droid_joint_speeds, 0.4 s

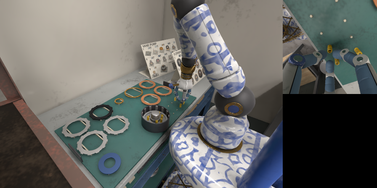R joints -13 33 -59 135 51 38 -28, 312 -200 68, 1 0 -100, 54 -84 0, 15, tips 0 -15 146, 13 7 147, -13 8 147. Torso joints 510. Base. Camera 40 482 562, 55 -63 -54, -76 -65 -1

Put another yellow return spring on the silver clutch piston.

[0.20, 0.11, 0.26, 0.02, 0.24, -0.14, -0.19, 0.90, 0.000, 0.000, 0.000, 0.000, 0.000, 0.000, 0.000, 0.000, 0.000, 0.000, 0.000, 0.000, 0.000]
